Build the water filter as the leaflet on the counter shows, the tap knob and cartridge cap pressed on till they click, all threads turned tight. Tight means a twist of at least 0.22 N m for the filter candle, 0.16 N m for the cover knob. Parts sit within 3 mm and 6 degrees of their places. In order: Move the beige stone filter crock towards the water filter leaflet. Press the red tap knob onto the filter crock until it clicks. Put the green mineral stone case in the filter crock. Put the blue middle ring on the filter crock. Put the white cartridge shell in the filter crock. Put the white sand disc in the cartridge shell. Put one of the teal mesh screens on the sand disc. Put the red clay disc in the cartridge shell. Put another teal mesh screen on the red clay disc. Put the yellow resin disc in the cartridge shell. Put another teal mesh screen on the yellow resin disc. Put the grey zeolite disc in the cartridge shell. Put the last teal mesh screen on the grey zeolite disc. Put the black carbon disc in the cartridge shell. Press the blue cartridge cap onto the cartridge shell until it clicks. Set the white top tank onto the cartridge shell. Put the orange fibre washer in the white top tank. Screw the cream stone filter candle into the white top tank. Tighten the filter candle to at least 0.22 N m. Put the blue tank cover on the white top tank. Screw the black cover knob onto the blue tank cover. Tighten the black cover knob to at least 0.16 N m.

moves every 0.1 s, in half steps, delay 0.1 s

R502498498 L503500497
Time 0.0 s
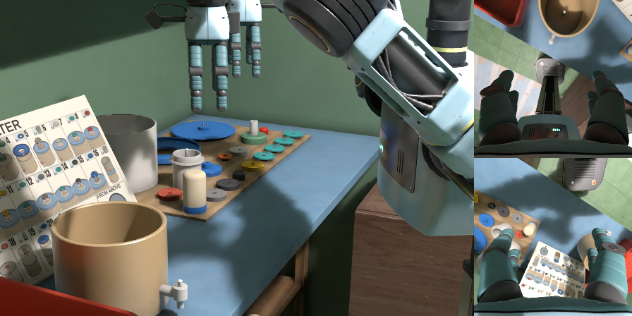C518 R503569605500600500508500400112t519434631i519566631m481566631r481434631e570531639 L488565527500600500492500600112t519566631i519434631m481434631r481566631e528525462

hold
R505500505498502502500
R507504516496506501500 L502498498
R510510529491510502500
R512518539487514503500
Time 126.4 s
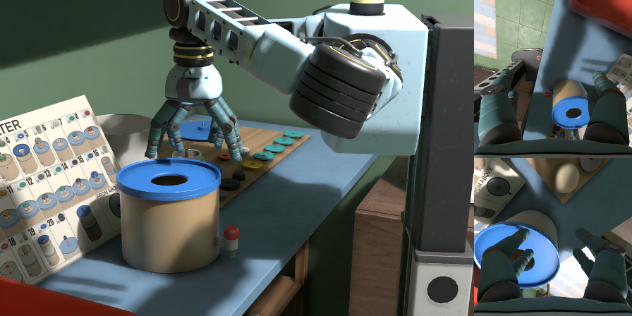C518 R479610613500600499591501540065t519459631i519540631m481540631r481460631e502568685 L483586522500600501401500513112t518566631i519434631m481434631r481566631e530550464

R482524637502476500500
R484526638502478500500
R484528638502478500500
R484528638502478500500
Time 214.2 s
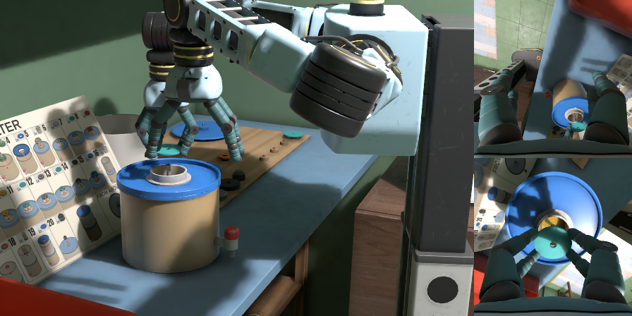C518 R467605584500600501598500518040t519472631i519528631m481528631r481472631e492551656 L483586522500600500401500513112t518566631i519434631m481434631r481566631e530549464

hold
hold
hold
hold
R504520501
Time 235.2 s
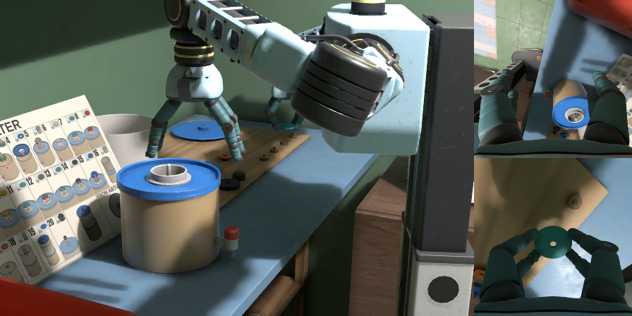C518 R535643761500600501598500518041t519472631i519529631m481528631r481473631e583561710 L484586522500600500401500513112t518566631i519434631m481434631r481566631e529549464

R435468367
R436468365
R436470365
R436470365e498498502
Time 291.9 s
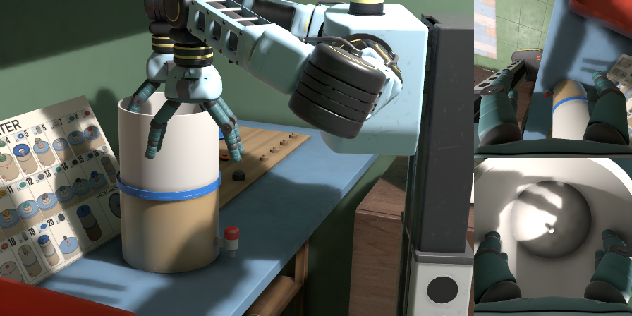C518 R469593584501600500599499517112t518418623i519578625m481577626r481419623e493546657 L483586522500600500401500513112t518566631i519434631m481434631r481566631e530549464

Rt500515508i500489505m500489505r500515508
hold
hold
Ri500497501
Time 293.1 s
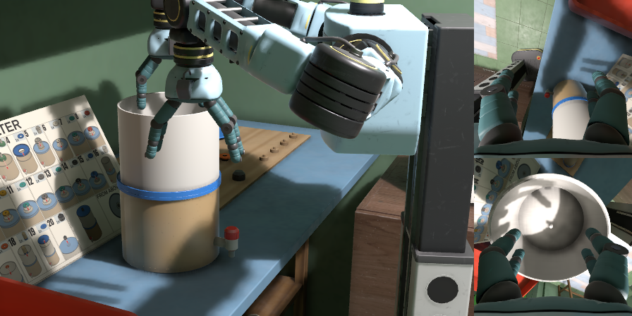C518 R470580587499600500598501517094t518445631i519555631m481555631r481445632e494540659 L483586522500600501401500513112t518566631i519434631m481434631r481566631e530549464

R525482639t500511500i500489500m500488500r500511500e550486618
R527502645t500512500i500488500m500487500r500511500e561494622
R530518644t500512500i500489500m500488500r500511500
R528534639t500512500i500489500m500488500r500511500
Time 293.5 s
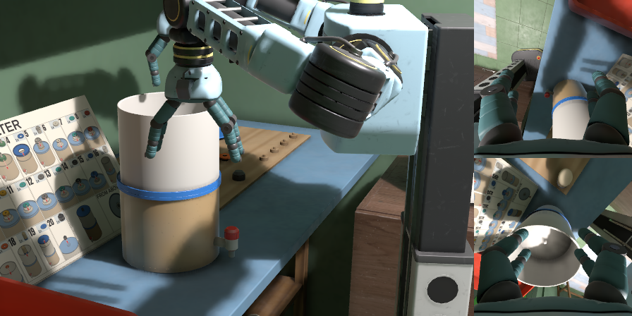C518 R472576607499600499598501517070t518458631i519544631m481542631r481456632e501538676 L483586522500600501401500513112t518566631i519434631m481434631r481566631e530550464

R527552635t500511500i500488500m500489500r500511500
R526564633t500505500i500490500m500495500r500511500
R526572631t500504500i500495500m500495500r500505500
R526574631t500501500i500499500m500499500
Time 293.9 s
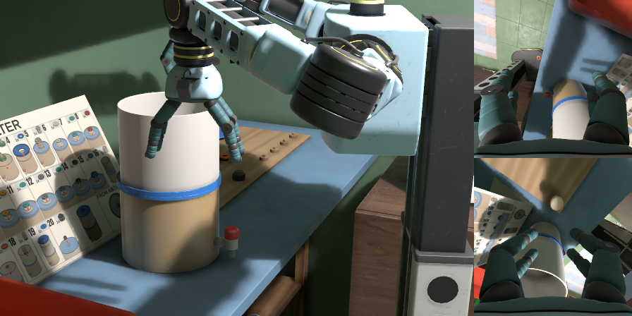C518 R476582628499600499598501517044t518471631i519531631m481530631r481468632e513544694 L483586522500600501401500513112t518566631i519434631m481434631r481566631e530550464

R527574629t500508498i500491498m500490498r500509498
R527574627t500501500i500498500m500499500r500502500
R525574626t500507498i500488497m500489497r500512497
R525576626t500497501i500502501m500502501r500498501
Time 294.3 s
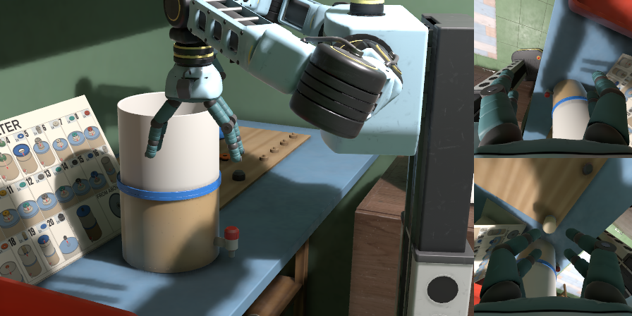C518 R479594649499600499598501517034t518476630i519525631m481525630r481474631e528552707 L483586522500600501401500513112t518566631i519434631m481434631r481566631e530550464

R525574626r500498500
R525574626t500496501i500505501
R525574626
R525574626
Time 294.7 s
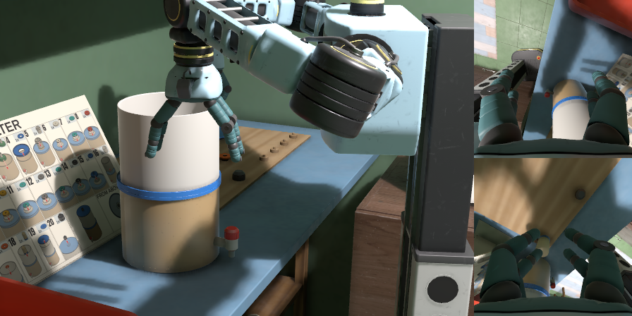C518 R483606669499600499598501517037t518473631i519526631m481525631r481474631e545559714 L483586522500600501401500513112t518566631i519434631m481434631r481566631e530550464

R525574626m500501500
R525574626
R525574626
R525574626
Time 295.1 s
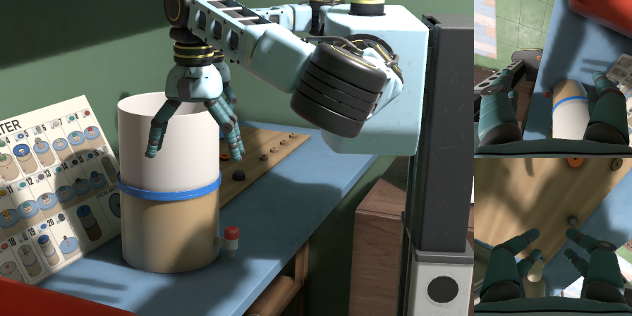C518 R486618689500600499598501517038t518473631i519527631m481527631r481473631e558561715 L483586522500600500401500513112t518566631i519434631m481434631r481566631e530550464

R527574629
R526572625
R525568620
R521558601
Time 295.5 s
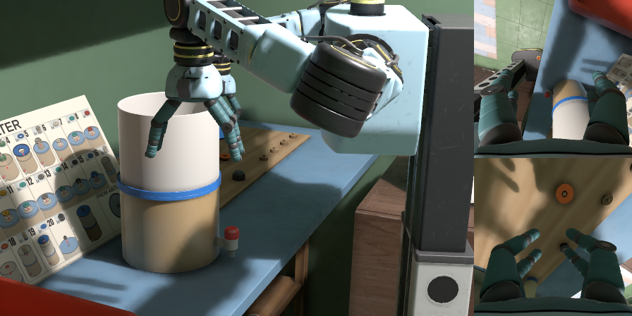C518 R490630709500600499598500517038t518473631i519527631m481527631r481473631e565561715 L483586522500600500401500513112t518566631i519434631m481434631r481566631e530550464

R516544577
R510528549
R506516528
R503508513
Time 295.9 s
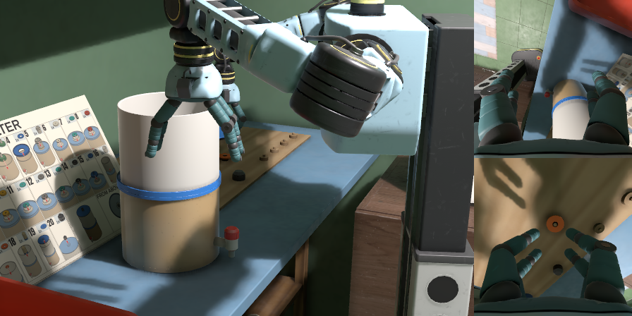C518 R492638723500600499598500517038t518473631i519527631m481527631r481473631e565561715 L483586522500600500401500513112t518566631i519434631m481434631r481566631e529550464

R503502505
hold
hold
hold
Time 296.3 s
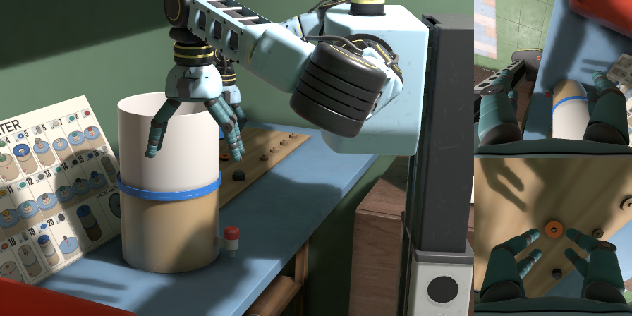C518 R492639725499600500598501517038t518473631i519527631m481527631r481473631e565562715 L483586522500600500401500513112t518566631i519434631m481434631r481566631e529550464

R504520499
R504542499500498498500
R506564499
R504574499
R504566499
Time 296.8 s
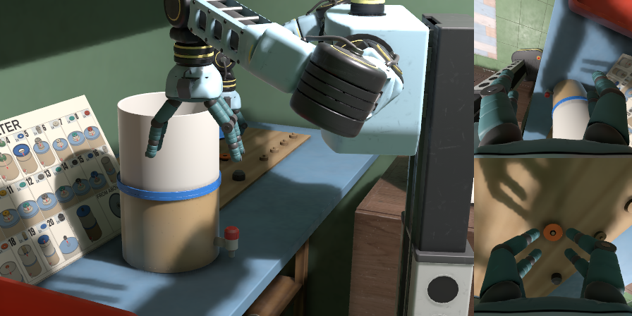C518 R493644725500600500598500518038t518473631i519527631m481527631r481473631e563562715 L483586522500600500401500513112t518566631i519434631m481434631r481566631e529550464

R502552498
R504530499
R502514498
hold
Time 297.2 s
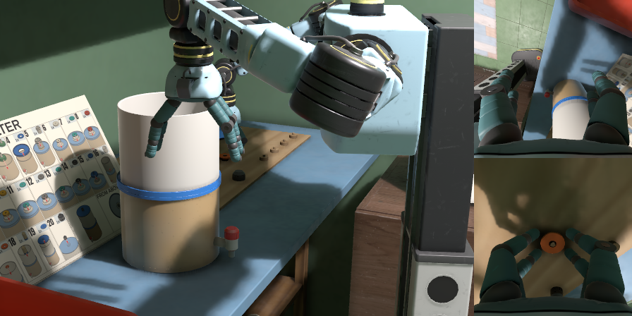C518 R493654725501600500598499518038t518473631i519527631m481527631r481473631e560564715 L483586522500600500401500513112t518566631i519434631m481434631r481566631e529550464

Rt500505500i500495500m500495500r500505500
hold
Rt500505500i500495500m500495500
Rt500505500i500495500m500495500r500504500
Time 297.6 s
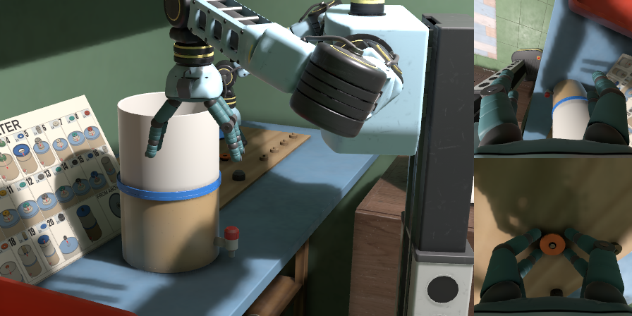C518 R493654725500600500598500518032t518476631i519524631m481524631r481476631e560564715 L483586522500600500401500513112t518566631i519434631m481434631r481566631e529550464

Rt500505500i500495500m500495500r500504500
Rt500505500i500495500m500495500r500504500
Rt500505500i500495500m500495500r500504500
Rt501500500i500495500m500499500r500505500
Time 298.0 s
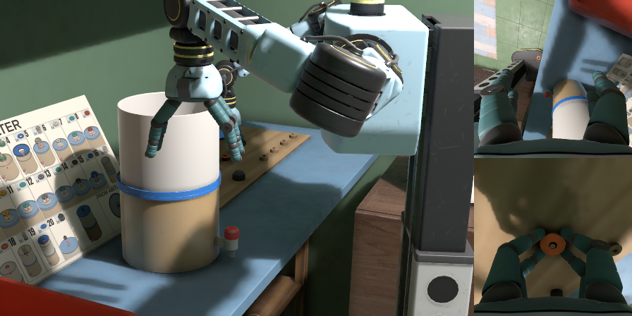C518 R493654725500600500598500518021t518481631i519519631m481519631r481480631e560564715 L483586522500600500401500513112t518566631i519434631m481434631r481566631e529550464

R502500498t500502499i500497499m500496499r500503499
Rt500505498i500492497m500491497r500508498
Rt500509497i500488495m500486495r500512496
Rt500509497i500488495m500486495r500513495
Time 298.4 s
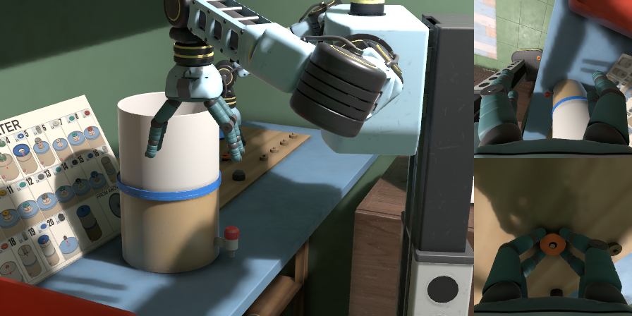C518 R493654725500600500598500518019t519482631i519517631m481518631r481481631e560564715 L483586522500600500401500513112t518566631i519434631m481434631r481566631e529550464

hold
hold
hold
hold
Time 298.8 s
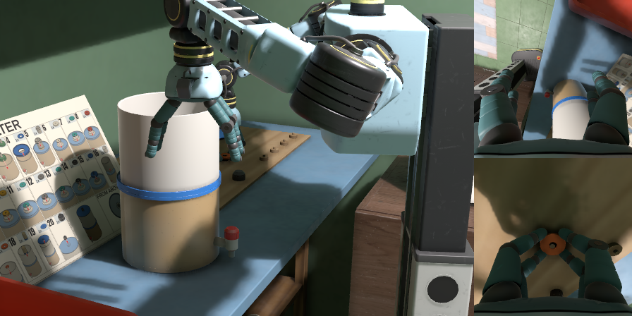C518 R493655725500600500598500518016t519484631i519516631m481517631r481482631e560564715 L483586522500600500401500513112t518566631i519434631m481434631r481566631e529550464

R500498498
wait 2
R499472496
R499446487
R493422457
R488414424
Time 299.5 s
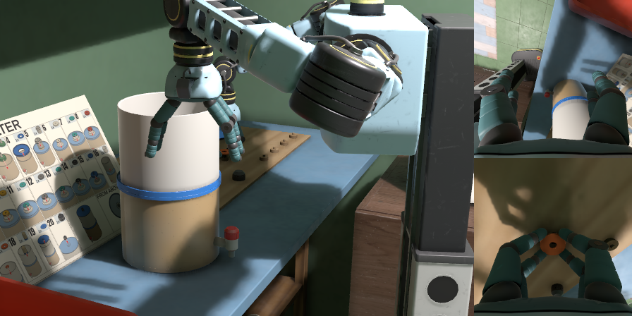C518 R492650724500600500598500518016t519484631i519516631m481517631r481482631e561563715 L483586522500600500401500513112t518566631i519434631m481434631r481566631e529550464

R484414396
R481416383
R478418376
R479418372
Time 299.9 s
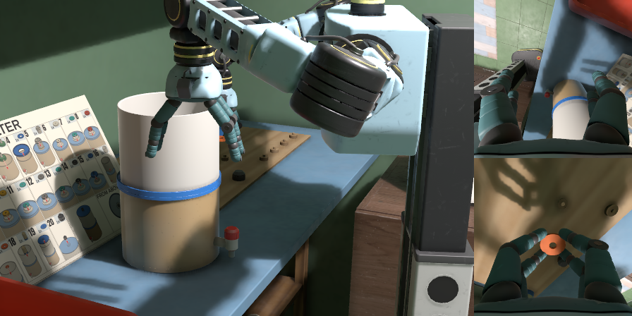C518 R490636709500600501598500518016t519484631i519516631m481517631r481482631e564561715 L483586522500600500401500513112t518566631i519434631m481434631r481566631e529550464

R479418372
R479418372
R479418372
R480418371
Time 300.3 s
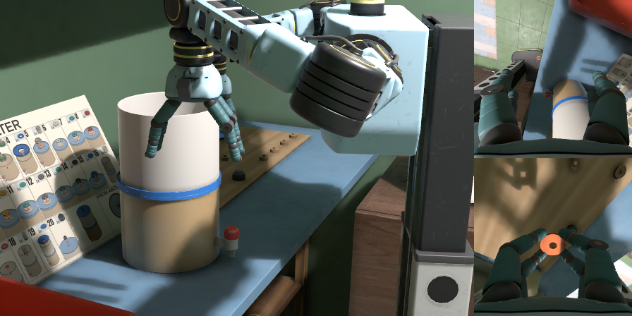C518 R486623689500600501598500518016t519484631i519516631m481517631r481482631e559561715 L483586522500600500401500513112t518566631i519434631m481434631r481566631e529550464

R480416371
R480416371e403488485 Le500500500
R480418371e395484477
R479418372e390474468
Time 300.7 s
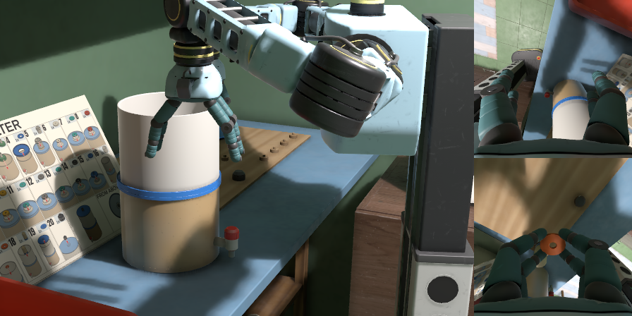C518 R483610668500600501598500518016t519484631i519516631m481517631r481482631e546561714 L483586522500600500401500513112t518566631i519434631m481434631r481566631e529550464

R479418372
R479418372
R479418372
R479418372
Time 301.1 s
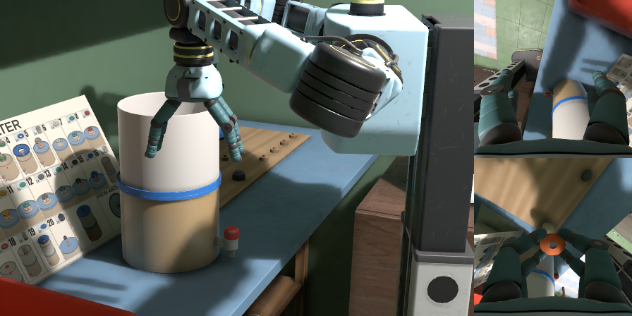C518 R479597648500600501598500518016t519484631i519516631m481517631r481482631e528557708 L483586522500600500401500513112t518566631i519434631m481434631r481566631e529550464

R480418371
R481420371e410440406
R480424369500500502500e422430399
R480430369e434430393
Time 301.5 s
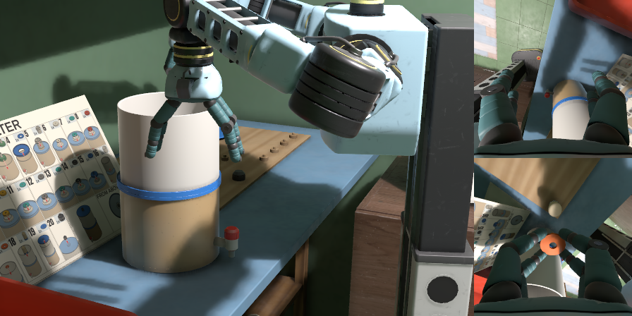C518 R475584627501600501598499518016t519484631i519516631m481517631r481482631e511550694 L483586522500600500401500513112t518566631i519434631m481434631r481566631e529550464

R479446364t499507498i501489496m501487495r501512496
R478468360i501489496m501487495r501512496
R478500360i501489496m501487495r501512496
R478530366i501489496m501487495r501512496
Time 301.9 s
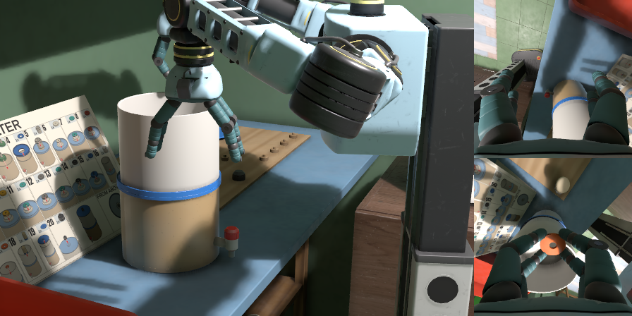C518 R471576605501600501598499518017t519484631i519516631m481517631r481482631e500540676 L483586522500600500401500513112t518566631i519434631m481434631r481566631e529550464

R481552383i501489496m501487495r501512495
R486560407i501489496m501487495r501512495
R491554441i501489496m501487495r501512495
R496540470i501489496m501487495r501512495
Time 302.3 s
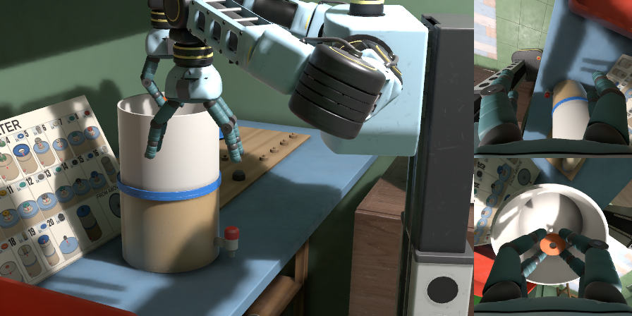C518 R468583587501600502598499518017t519484631i519516631m481517631r481482630e494541658 L483586522500600500401500513112t518566631i519434631m481434631r481566631e529550464

R500526492i501489496m501487495r501512496
R502514500i501489496m501487495r501512496
R502508500i501489496m501487495r501512496
Ri501489496m501487495r501512496
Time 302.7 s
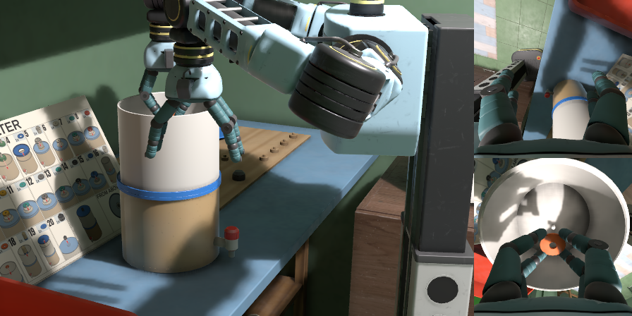C518 R468588584500600501598500518017t519483631i519516631m481517631r481482630e493543655 L483586522500600500401500513112t518566631i519434631m481434631r481566631e529550464

Ri501489496m501487495r501512496
Ri501489496m501487495r501512496
Ri501489496m501487495r501512495
Ri502489496m502487495r502512495
Ri502489496m502487495r502512496
R503498503i502489496m502487495r502512496
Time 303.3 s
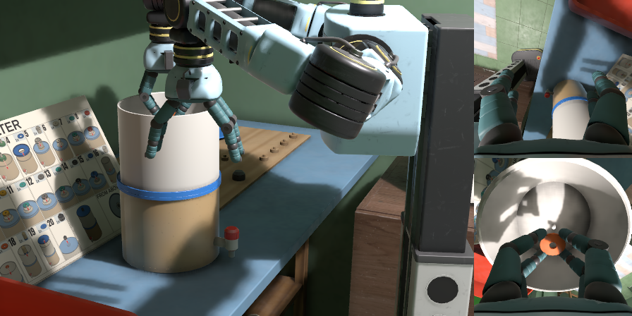C518 R468588584500600500598500518017t519483631i519516631m481517631r481482630e493543655 L483586522500600500401500513112t518566631i519434631m481434631r481566631e530550464

R505498505i502489496m502487495r502512496
R505498507i502489496m502488495r502512496
Ri502489496m502488495r502512496
Ri502489496m502488495r502512496
Ri502489496m502488495r502512496
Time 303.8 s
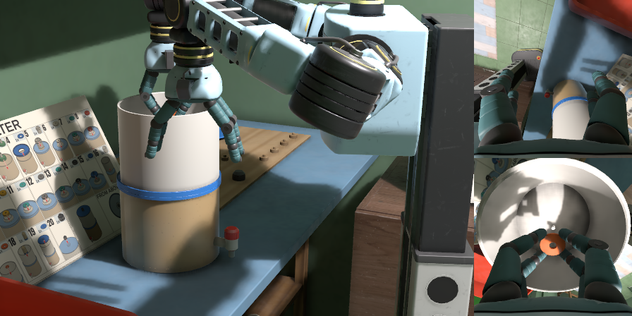C518 R468588584500600500598500518017t519483631i519516631m481517631r481482630e493543656 L483586522500600500401500513112t518566631i519434631m481434631r481566631e530550464

Ri502489496m502488496r502512496
Ri502489496m502488496r502512496
R502510500i502489496m502488496r502512496
R503530503i502489496m502487496r502512496
R503552503i502489496m502487496r502512496
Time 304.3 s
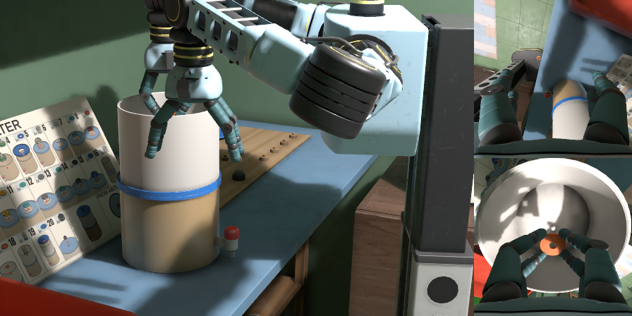C518 R468589585500600500598500518017t519484631i519516631m481517631r481482630e493543656 L483586522500600500401500513112t518566631i519434631m481434631r481566631e530550464

R503570503i502489496m502487495r502512496
R503576503i502489496m502487495r502512496
R502568502i502489496m502487495r502512496
R503554503i502489496m502488495r502512496
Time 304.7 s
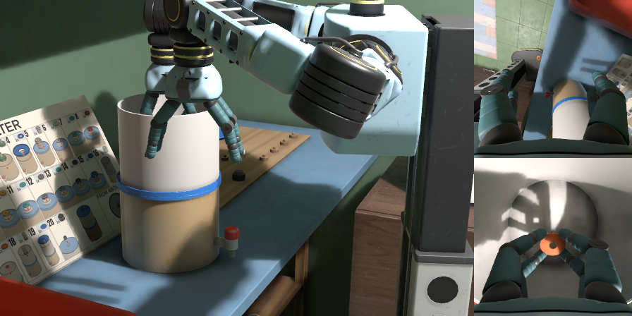C518 R468599585500600501598500518017t519483631i519516631m481517631r481482630e492548657 L483586522500600500401500513112t518566631i519434631m481434631r481566631e530550464

R504540501i502489496m502488495r502512496
R504526501t500504499i501494498m501494498r501506498
Rt500499500i500501500m500500501r500499500
R502504502t500498500i500502500m500502500r500498500
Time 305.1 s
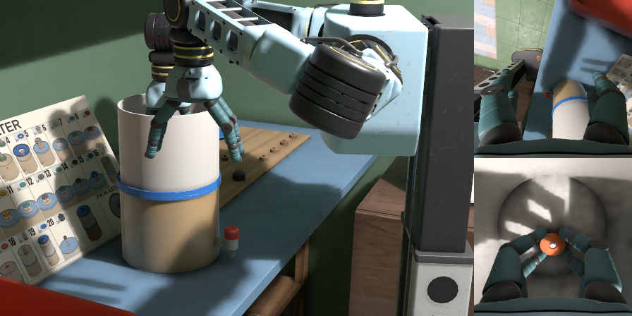C518 R468606585500600501598500518017t519483631i519516631m481517631r481482630e492551657 L483586522500600500401500513112t518566631i519434631m481434631r481566631e530550464

Rt500496500i500504500m500504500r500496500
R503500503t500494500i500506500m500505499r500494500
Rt500494500i500506500m500506500r500494500
Rt500496500i500504500m500504500r500498500
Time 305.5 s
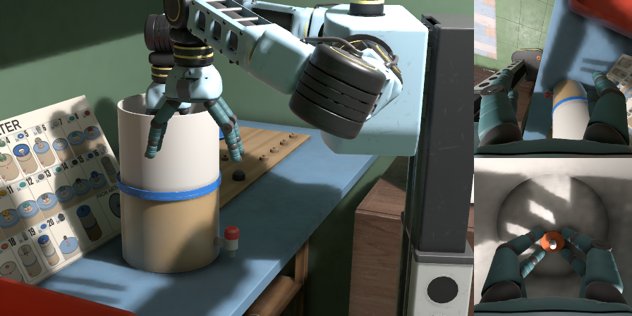C518 R468606585500600500598500518027t519478631i519521631m481522631r481477631e492552657 L483586522500600500401500513112t518566631i519434631m481434631r481566631e530550464

Rt500499500m500502500
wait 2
R502472502
R502444502
R502412502
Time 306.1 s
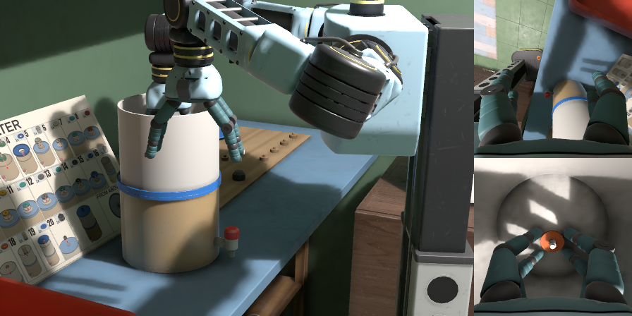C518 R468606585500600500598500518032t519476631i519524631m481524631r481476631e492551657 L483586522500600500401500513112t518566631i519434631m481434631r481566631e530550464

R503394503t500494500i500507500m500506500r500494500
R504386509498490500500t500490500i500510500m500510500r500490500
R506390520498480500500
R507414532500468500500
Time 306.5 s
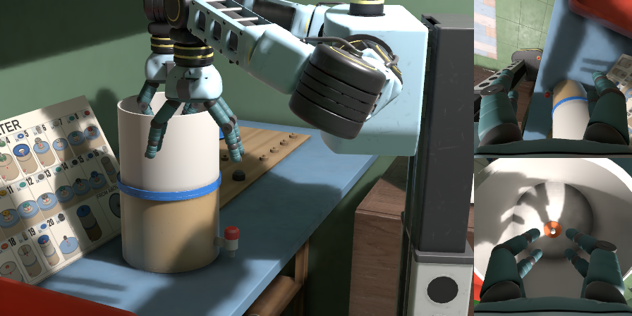C518 R468591585500600500598500519041t519471631i519528631m481528631r481472631e493545657 L483586522500600500401500513112t518566631i519434631m481434631r481566631e530550464

R509442541500458500500
R510462545500452500500
R512472548500450500500
R512476548500450500500e516482538
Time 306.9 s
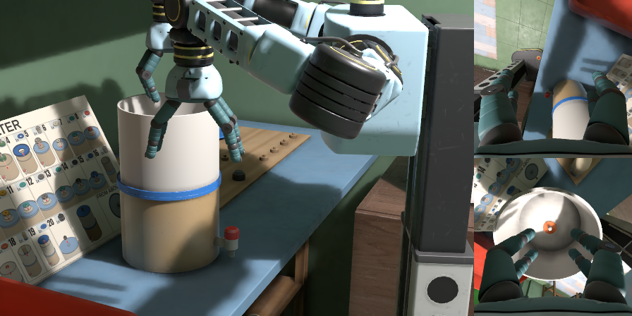C518 R469579590500600499592501539051t519466631i519533631m481534631r481466631e495541661 L483586522500600501401500513112t518566631i519434631m481434631r481566631e530550464

R512480548502450498500e518478537
R510484547502450498500e518484537
R510490547500450498500e514498538
R510496549500450500500
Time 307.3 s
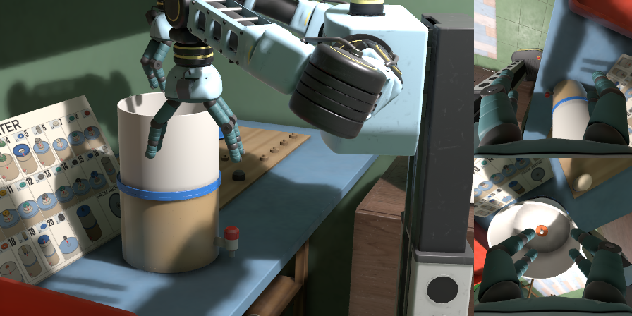C518 R470576598500600500578500563051t519466631i519534631m481534631r481466631e497538667 L483586522500600501401500513112t518566631i519434631m481434631r481566631e530550464

R510500549500450500500e517502543
R512500550500450500500e522492540
R512500548500450500500
R512498548500450500500
